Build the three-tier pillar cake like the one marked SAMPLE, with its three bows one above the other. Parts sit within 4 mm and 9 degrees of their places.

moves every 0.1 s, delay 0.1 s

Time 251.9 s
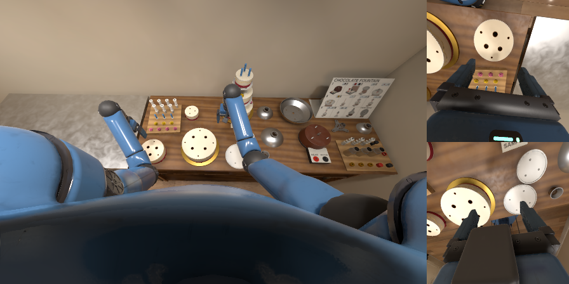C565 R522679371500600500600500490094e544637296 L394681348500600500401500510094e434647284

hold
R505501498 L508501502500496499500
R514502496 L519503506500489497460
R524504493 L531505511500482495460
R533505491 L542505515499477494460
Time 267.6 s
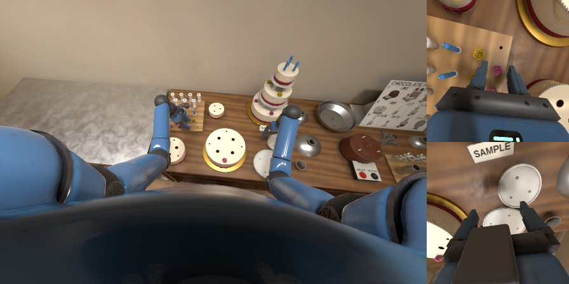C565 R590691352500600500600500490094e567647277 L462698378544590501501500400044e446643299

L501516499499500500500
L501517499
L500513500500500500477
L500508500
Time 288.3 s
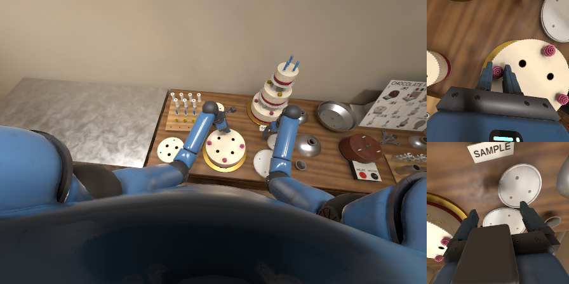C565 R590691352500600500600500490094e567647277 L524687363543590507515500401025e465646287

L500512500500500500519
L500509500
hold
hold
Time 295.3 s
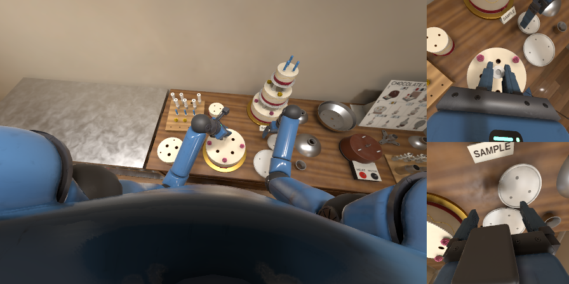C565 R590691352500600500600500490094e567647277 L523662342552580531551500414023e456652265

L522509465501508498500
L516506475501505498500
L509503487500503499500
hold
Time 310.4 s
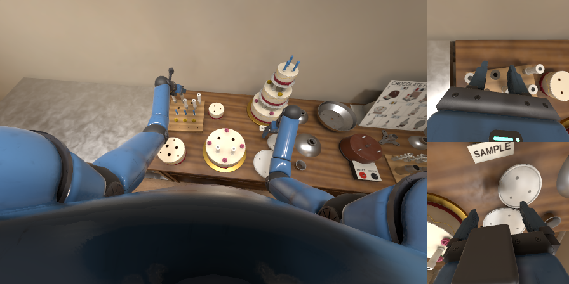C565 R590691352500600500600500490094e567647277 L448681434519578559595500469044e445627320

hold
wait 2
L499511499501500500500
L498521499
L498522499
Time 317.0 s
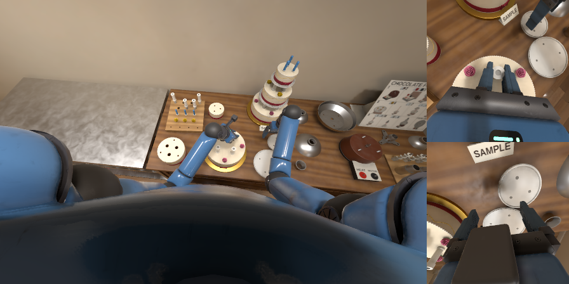C565 R590691352500600500600500490094e567647277 L534681350553578534554500416023e457652266

hold
hold
hold
L500497500
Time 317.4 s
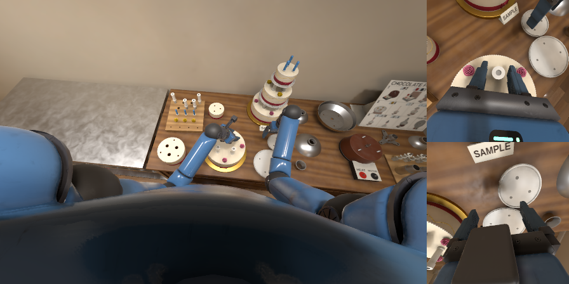C565 R590691352500600500600500490094e567647277 L534682350553578534554500416044e457652266

L500485500
L499473501
L492465507499498500500
L483465514499496501500
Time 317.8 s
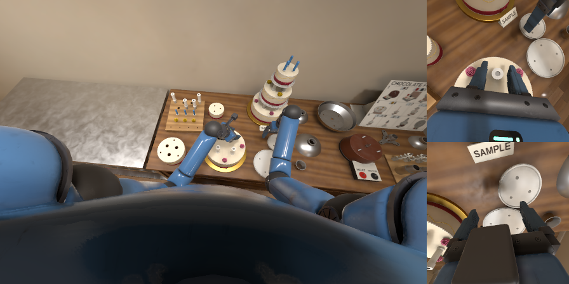C565 R590691352500600500600500490094e567647277 L533674351553578534554500416044e459652269

L471478524500493501500
L462494532500491501500
L458502536499490501500
L457505536500489501500
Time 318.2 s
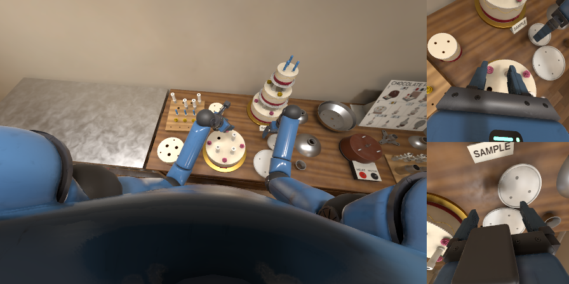C565 R590691352500600500600500490094e567647277 L520666362548578539563500422044e458651274

L458506536500489501500
L458506536500490501500
L458505536501490501500
L458505535501489501500
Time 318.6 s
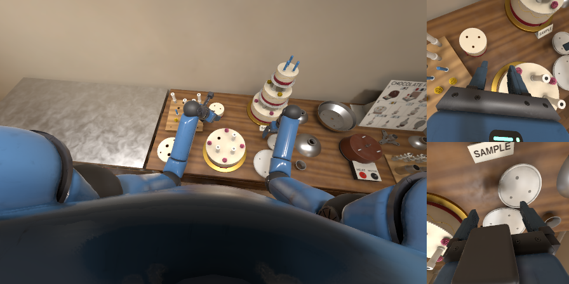C565 R590691352500600500600500490094e567647277 L501669378541579546574500433044e456650280

L458505535501489501500
L457505536502489500500
L457505535502490500500
L458505535502490500500
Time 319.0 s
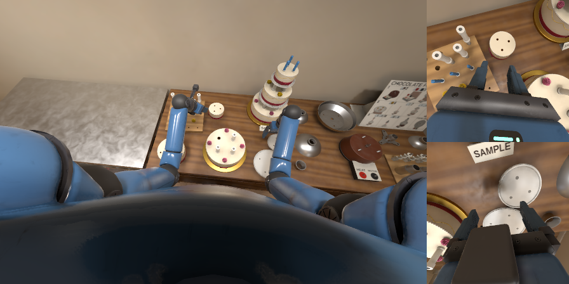C565 R590691352500600500600500490094e567647277 L482671393533578553584501446044e454648287

L458505535502489500500
L458505536502489499500
L458504536502490499500
L458504535503490499500
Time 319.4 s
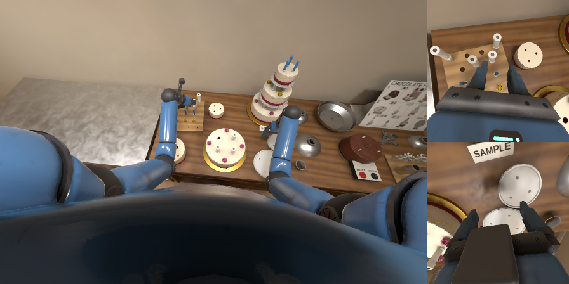C565 R590691352500600500600500490094e567647277 L463674409525576559591501460044e449643297

L458505535503490499500
L458505535503490499500
L459504535503490498500
L461506534504490498500
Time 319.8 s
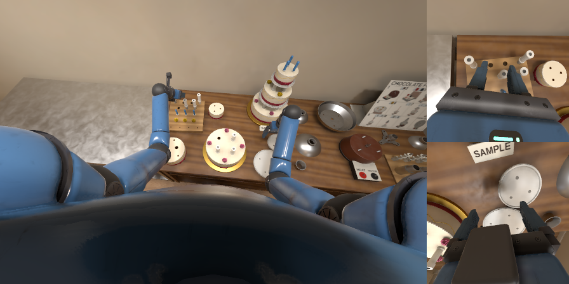C565 R590691352500600500600500490094e567647277 L447676423518574565596501472044e445639305

L470510526503492499500
L481513515502495499500
L492509507
hold
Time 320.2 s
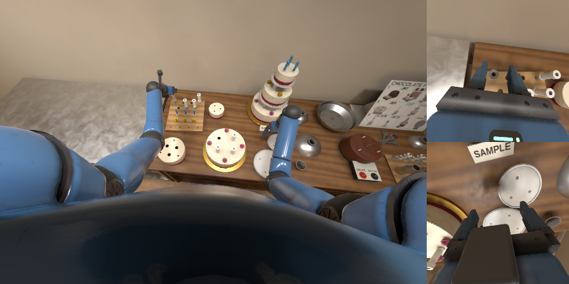C565 R590691352500600500600500490094e567647277 L433680434513571569599499483044e440631314

hold
hold
hold
hold
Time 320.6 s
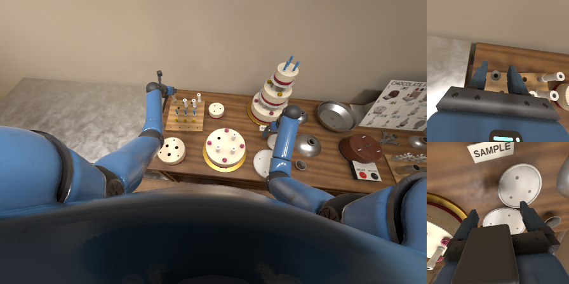C565 R590691352500600500600500490094e567647277 L433681434512571570599499483044e440631315

hold
L500511499500500501500
L500521499
L500522499
L500517500500500500474
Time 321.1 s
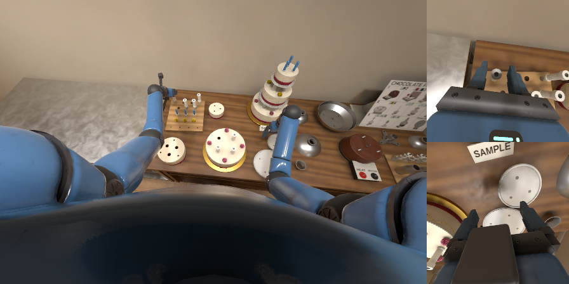C565 R590691352500600500600500490094e567647277 L433687434512571570599500483044e440630316

L500510499
L500504499
hold
hold
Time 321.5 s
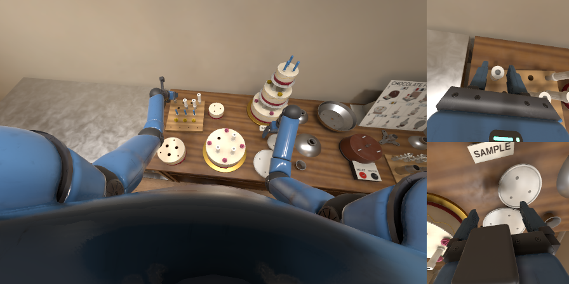C565 R590691352500600500600500490094e567647277 L433691434512571570599500483027e440629317

hold
hold
hold
L500487500
L500474498
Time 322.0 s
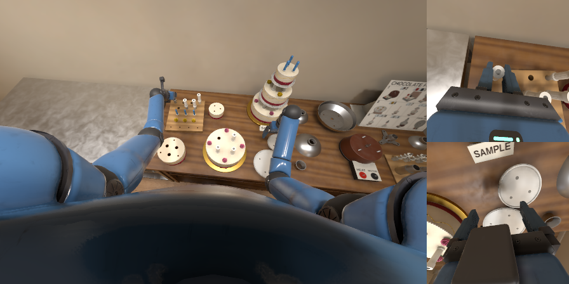C565 R590691352500600500600500490094e567647277 L433689434512571570599500483024e440630316

L503466491499502500500
L506463481499505500500
L510467469498508501500
L513473460498511501500
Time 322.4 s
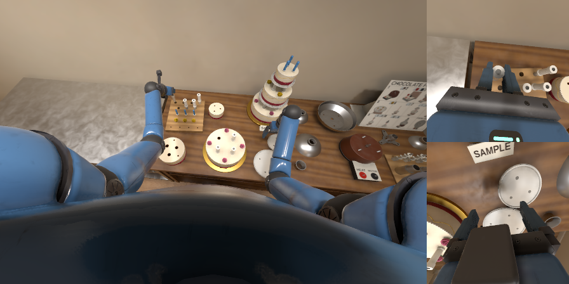C565 R590691352500600500600500490094e567647277 L434675428515572568598500479024e440634311

L515476456498512500500
L517477455498512500500
L521480455499512500500
L525482456499512500500
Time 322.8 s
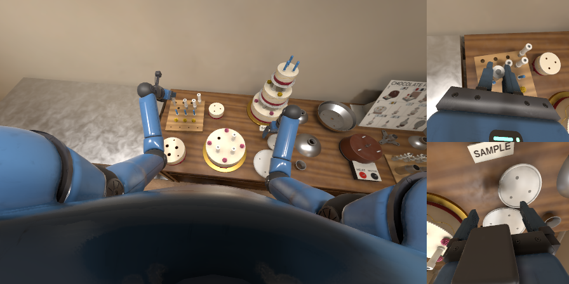C565 R590691352500600500600500490094e567647277 L443664407526574562592501461024e443644295

L529485458499512500500
L534488460499511499500
L538493463499510499500
L541496466500509499500
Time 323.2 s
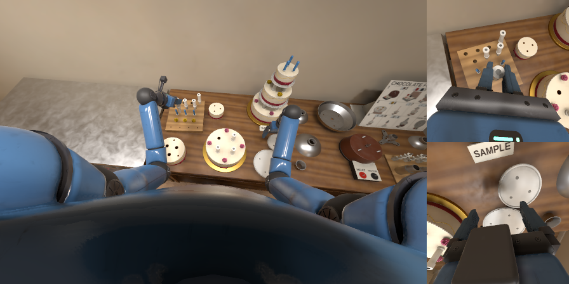C565 R590691352500600500600500490094e567647277 L457658389536574557585500447024e447648284

L543498468500508499500
L544499470500508499500
L545499471500507499500
L545500471501507499500
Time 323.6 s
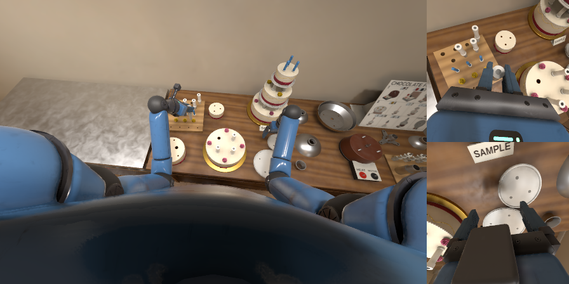C565 R590691352500600500600500490094e567647277 L473658378542574553579500439024e450651276

L544500471501507499500
L544500470501507499500
L544500470500507499500
L543501472501507499500
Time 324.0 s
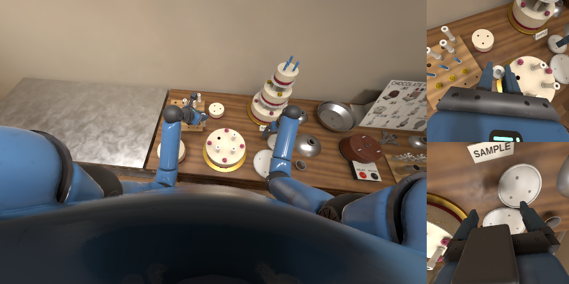C565 R590691352500600500600500490094e567647277 L496658363548573549572500430024e453652265

L542506473501507499500
L539513474501506498500
L526518482
L512521491500502499500
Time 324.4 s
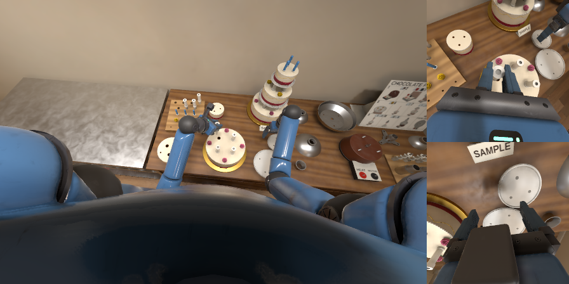C565 R590691352500600500600500490094e567647277 L511663353553571546566500425024e451653258

L504513497
L501505499
hold
hold
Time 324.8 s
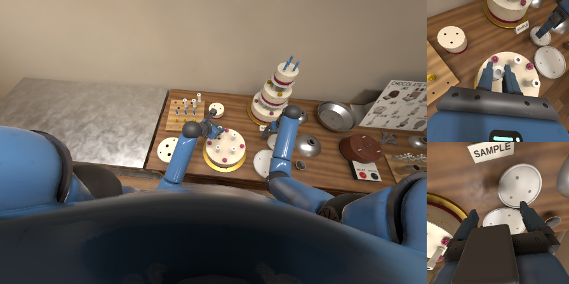C565 R590691352500600500600500490094e567647277 L513667352554571546565500424024e451653257

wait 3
L499501500
L499504500
L500508500
L500510500
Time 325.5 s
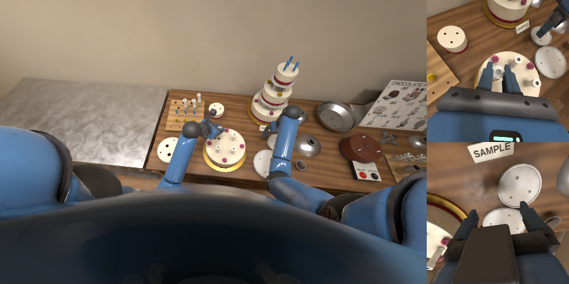C565 R590691352500600500600500490094e567647277 L512668352554571546565500424024e451653256

hold
L500502500
hold
hold
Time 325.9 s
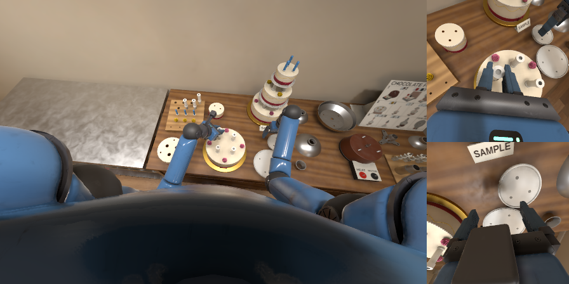C565 R590691352500600500600500490094e567647277 L513670352554571546565500424024e450653256

L500508500
L500516500
L499519499
L499518499
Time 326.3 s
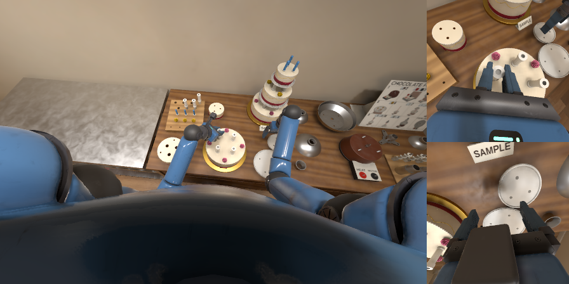C565 R590691352500600500600500490094e567647277 L513676352554571546565500424024e450653254

L500515500
L500511500501500500520
L500506500
hold
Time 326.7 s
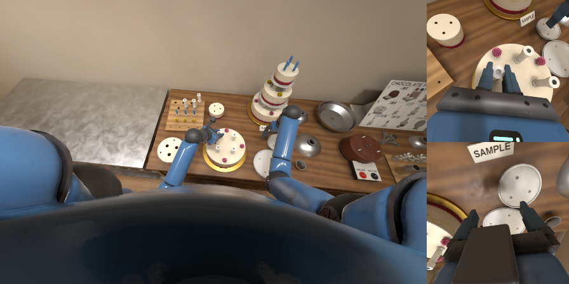C565 R590691352500600500600500490094e567647277 L512681352554570546565500424030e449653253

L500500500
hold
hold
L500498500
L500488500
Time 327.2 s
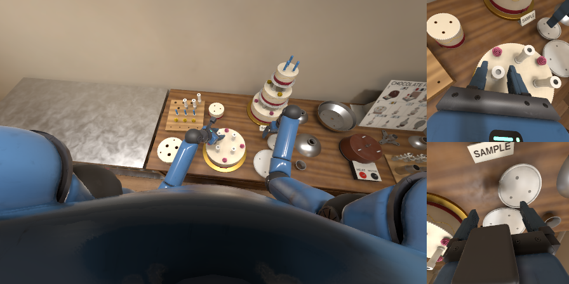C565 R590691352500600500600500490094e567647277 L513681352554570546565500424044e449653253

L499476500500500501500
L493467500500500503500
L485466501499499505500
L469481502499497509500
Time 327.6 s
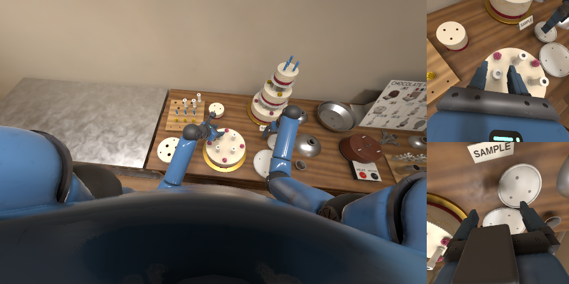C565 R590691352500600500600500490094e567647277 L509668352551573546565503424044e450653256

L455499503500496514500
L449509503500496517500
L448513502499496517500
L448515502500496517500
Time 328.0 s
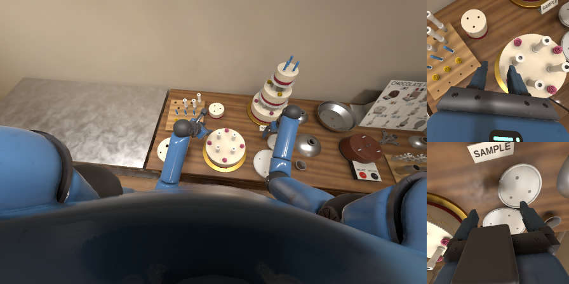C565 R590691352500600500600500490094e567647277 L488670354530582548567517428044e450653255

L451514503500496516500
L460511502500496513500
L471508501500497510500
L485504500
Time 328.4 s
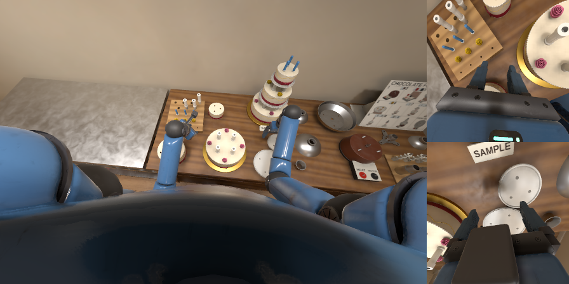C565 R590691352500600500600500490094e567647277 L472675354513586549567529431044e450653252

L495501500500499502500
hold
hold
R500499500
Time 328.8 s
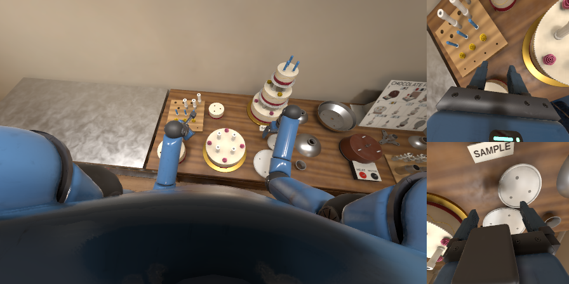C565 R590691352500600500600500490094e567647277 L470675354510587549567531432044e450653252

R500495500e500495500 L500495500e500495500
R500487500e500487500 L500487500e500487500
R500479500e500481500 L500480500e500481501
R500475499e500479501 L500475499e500479502
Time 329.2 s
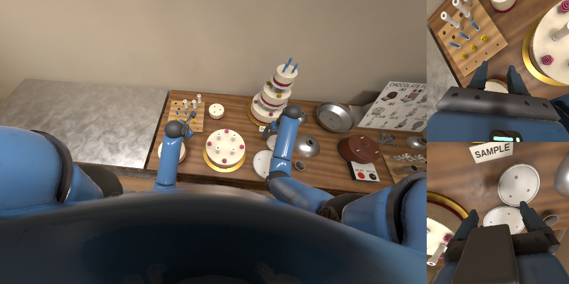C565 R590690352500600500600500490094e567647277 L470675354510587549567531432044e450653252

R500475500e500479501 L500474499e500479502
R500478500e500479500 L500478500e500480501
R500483500e500480499 L500484501e500480499
R500490500e500484499 L500491500e500483498
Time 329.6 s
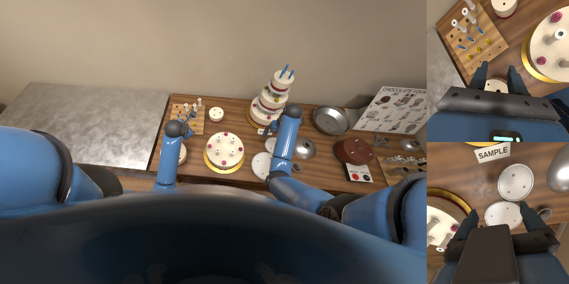C565 R590689352500600500600500490094e567647277 L470674354510587549567531432044e450653253

R500497500
hold
hold
hold
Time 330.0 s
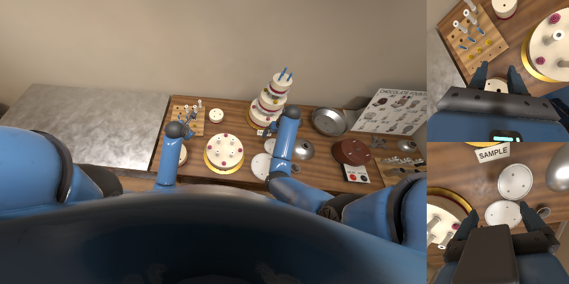C565 R590691352500600500600500490094e567647277 L470676354510587549567531432044e450653252

R500500498
R503505489501503501500 L500499500
R507511478502507502460
R511517467502510504460
R513521460502512505460
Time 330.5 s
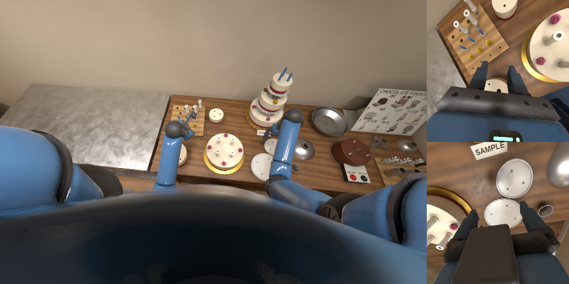C565 R591693347498600501599502485094e567649272 L470676354510587549567531432044e450653252

R513523457502514505460
R513523458502514504460
R513522458502513504470
R513522458502513505500
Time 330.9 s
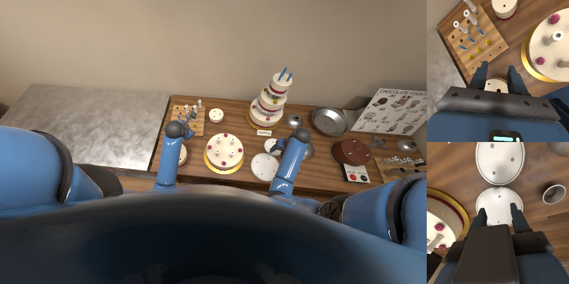C565 R598704327491599506593511464054e562652253 L470675354510587549567531432044e450653252

R514522458502513505500
R513522459501512505500
R510518466500510504500
R507513476500508503500
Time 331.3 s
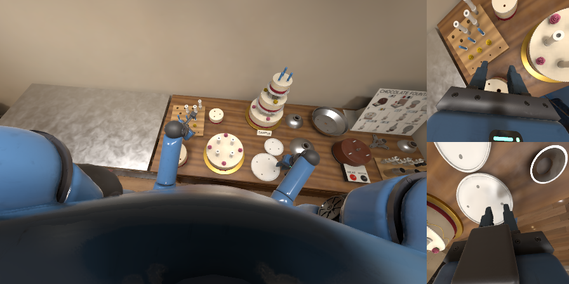C565 R604714309484598511583519447025e557653245 L470675354510587549567531432044e450653252

R504506488
R501502496
hold
hold
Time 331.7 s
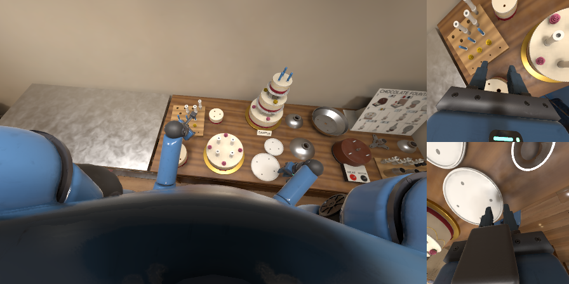C565 R605716305483598512580521443025e556653244 L470675354510587549567531432044e450653252

hold
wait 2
R500508500
R500517500
R501521500
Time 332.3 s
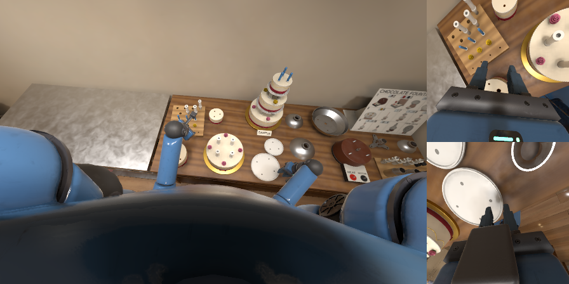C565 R605719305483598512580521443025e556653245 L470675354510587549567531432044e450653252

R501521500
R500516500
R500510500
R500505500
